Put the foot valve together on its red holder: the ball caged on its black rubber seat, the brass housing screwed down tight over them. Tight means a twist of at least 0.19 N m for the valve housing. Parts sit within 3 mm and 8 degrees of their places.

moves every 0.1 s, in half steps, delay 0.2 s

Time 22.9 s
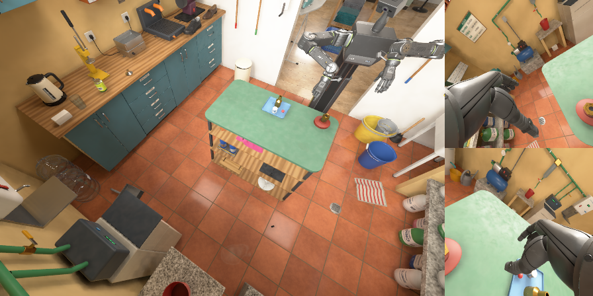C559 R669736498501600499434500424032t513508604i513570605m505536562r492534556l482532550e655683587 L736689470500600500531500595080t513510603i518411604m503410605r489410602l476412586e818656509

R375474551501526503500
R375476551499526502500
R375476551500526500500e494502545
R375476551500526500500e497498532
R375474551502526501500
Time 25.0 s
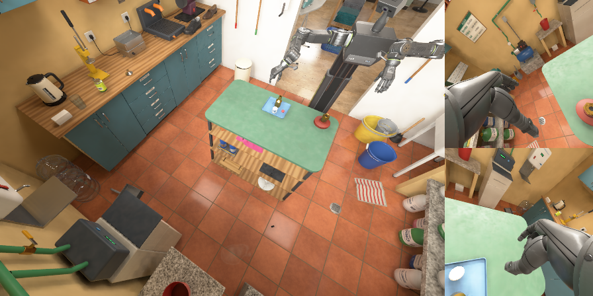C559 R599724525500600500404500471032t513508604i513570605m505536562r492534556l482532550e652685602 L737688470500600500531500595080t513510603i518411604m503410605r489410602l476412586e818656509

R579504474500476500500
R601504468500474500500
R616506460500474500500
R627508457501472498500
R634510453501472498500
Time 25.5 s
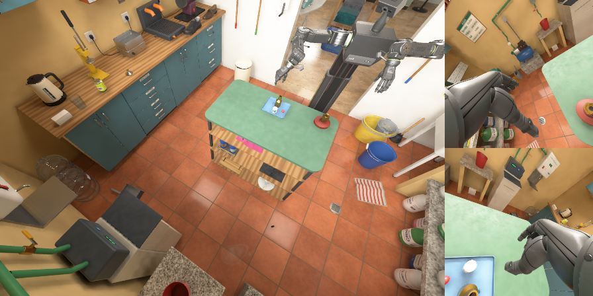C559 R613725520499600500410499457032t513508604i513570605m505536562r492534556l482532550e652685605 L737688470500600500531500595080t513510603i518411604m503410605r489410602l476412586e818656509

R635510454501472498500e502492474
R635508454501472498500e503488468
R635508454501472498500e505488462
R636508452501472498500e507486454
R636510452500472500500
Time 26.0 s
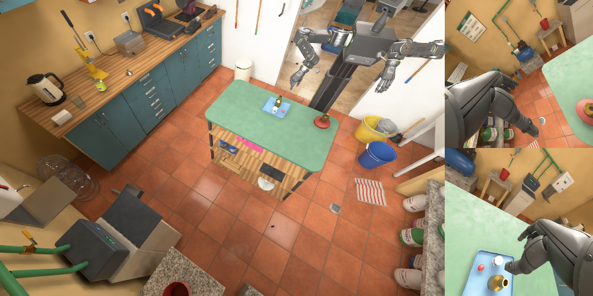C559 R640727510499600500420500440032t513508604i513570605m505536562r492534556l482532550e653683600 L737688470500600500531500595080t513510603i518411604m503410605r489410602l476412586e818656509

R634510453498472499500
R634510453499472497500
R633510455499472497500e522474428
R625508457501474498500e525472427
R612506464500474500500e525476436
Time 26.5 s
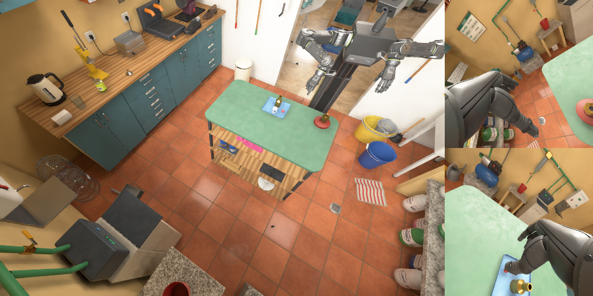C559 R664729501499600500432500426032t513508604i513570605m505536562r492534556l482532550e655682591 L737689470500600500531500595080t513510603i518411604m503410605r489410602l476412586e818656509

R590506471500474500500e520488450
R570504478500472500500
R549502485500476500500
hold
hold
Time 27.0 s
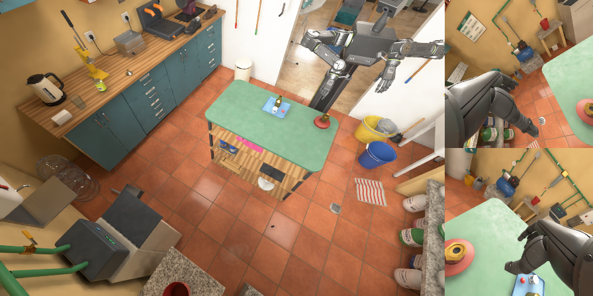C559 R687731494499600501449500414032t513508604i513570605m505536562r492534556l482532550e660678578 L737688470500600500531500595080t513510603i518411604m503410605r489410602l476412586e818656509

hold
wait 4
R501500503
hold
hold
hold
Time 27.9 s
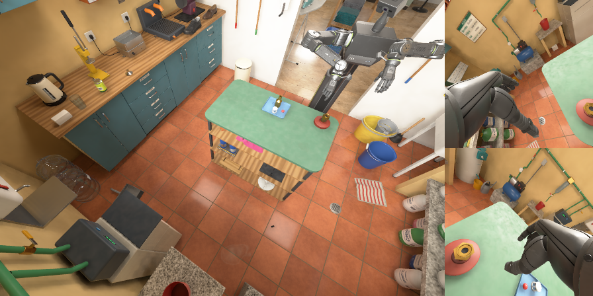C559 R689731493500600500453500412032t513508604i513570605m505536562r492534556l482532550e660678578 L737689470500600500531500595080t513510603i518411604m503410605r489410602l476412586e818656509

hold
B500498500
B500496499
B500492499
B499489499
B499485499
B499482498
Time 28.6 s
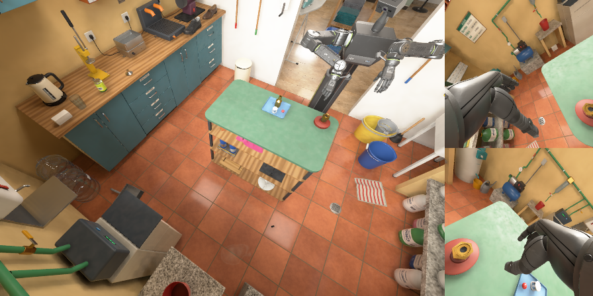C559 R687731494499600500453500412032t513508604i513570605m505536562r492534556l482532550e657678579 L735689471500600500531500595080t513510603i518411604m503410605r489410602l476412586e815656510

B499479497
B498477497
B498473497
B499470496
B499467496
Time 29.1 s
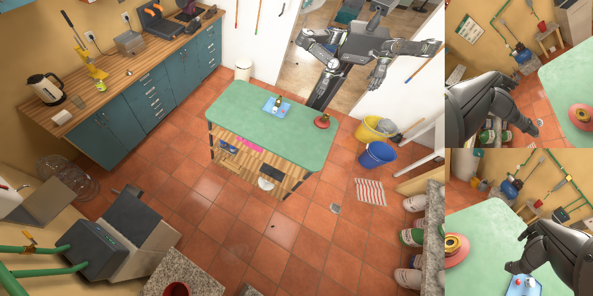C559 R676731499500600500452500412032t513508604i513570605m505536562r492534556l482532550e646678585 L723689475500600500532500595080t513510603i518411604m503410605r489410602l476412586e803656514

B498464496
B497461495
B497459495
B498456495
B498454494
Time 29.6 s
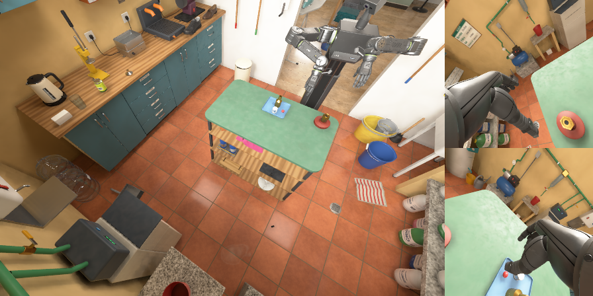C559 R656732507500600501451500413032t513508604i513570605m505536562r492534556l482532550e627678595 L703689483500600500533500594080t513510603i518411604m503410605r489410602l476412586e783656521

B497451494
B497449494
B497447494
B497445493
B497442493
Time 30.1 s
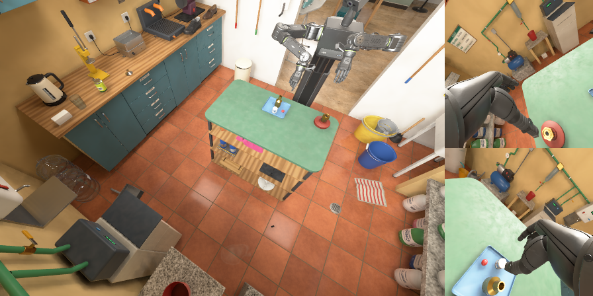C559 R630731520500600500449500414032t513508604i513570605m505536562r492534556l482532550e602678607 L677689494500600500535500594080t513510603i518411604m503410605r489410602l476412586e757656530

B497441493
B496439493
B496438492
B496436492
B496435492
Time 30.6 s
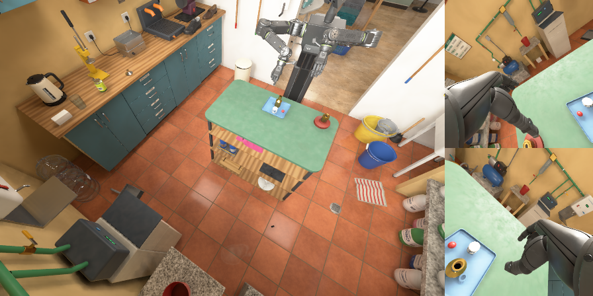C559 R602731533500600500447500415032t513508604i513570605m505536562r492534556l482532550e579678621 L648689507500600500538500593080t513510603i518411604m503410605r489410602l476412586e732656540

B496434492
B496433492
B496432492
B496432492
B496432491
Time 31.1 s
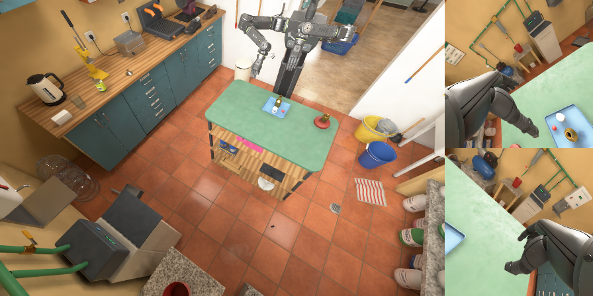C559 R567731552500600500444500417032t513508604i513570605m505536562r492534556l482532550e547678640 L612688524500600500540500592080t513510603i518411604m503410605r489410602l476412586e697656555

B496431491
B496431492
B496431492
B496431492
B496431492
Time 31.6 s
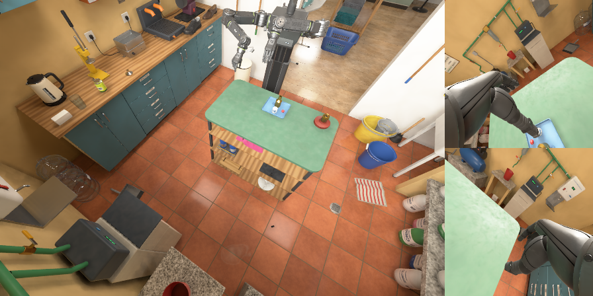C559 R531731572500600500442500419032t513508604i513570605m505536562r492534556l482532550e514678661 L576688544500600500543500590080t513510603i518411604m503410605r489410602l476412586e662656571

B496431492
B496432491
B496433492
B496434492
B496435492
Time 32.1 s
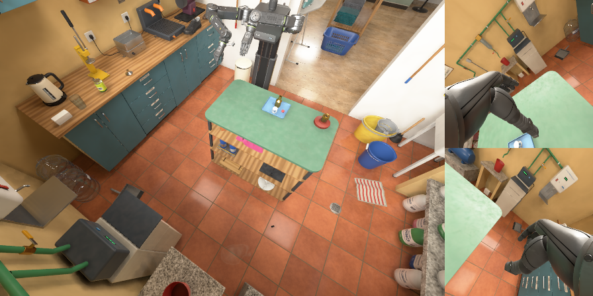C559 R493731596500600500439500421032t513508604i513570605m505536562r492534556l482532550e475678687 L536689566500600500546500589080t513510603i518411604m503410605r489410602l476412586e620656592

R504498500 B496437492
B496438493
B496439493
B497441493
B497443493
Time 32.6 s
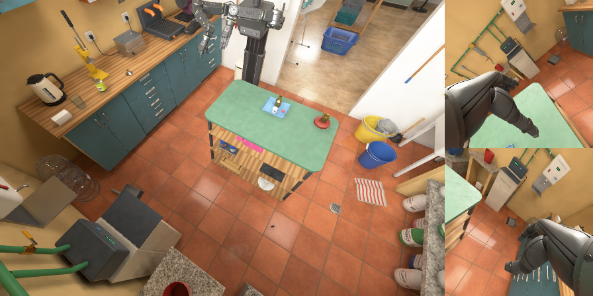C559 R461731617500600500437500422032t513508604i513570605m505536562r492534556l482532550e446678708 L503689585500600500549500587080t513510603i518411604m503410605r489410602l476412586e588656609

B497445493
B497447493
B497449494
B497451494
B497454495
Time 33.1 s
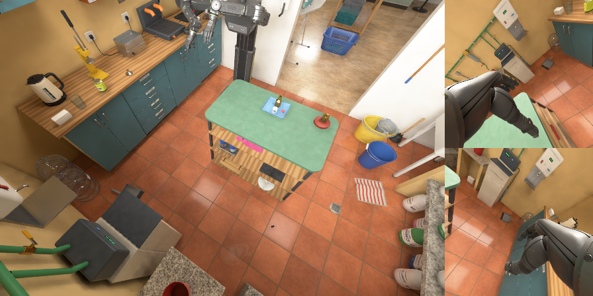C559 R433732636500600500435500424032t513508604i513570605m505536562r492534556l482532550e421678727 L475689603500600500551500586080t513510603i518411604m503410605r489410602l476412586e561656625

B498456495
B498459495
B498462495
B498464496
B498467496
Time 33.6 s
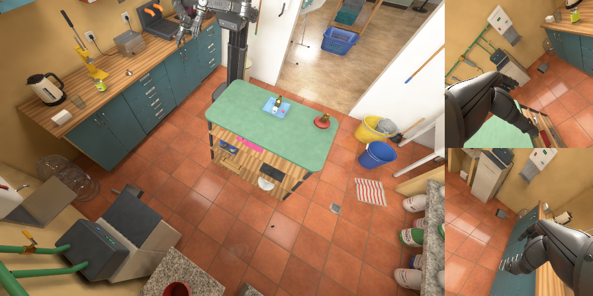C559 R412732652500600500434500425032t513508604i513570605m505536562r492534556l482532550e402678742 L453689618500600500553500585080t513510603i518411604m503410605r489410602l476412586e540656637

B498470496
B498473496
B499476497
B499480498
B499483498
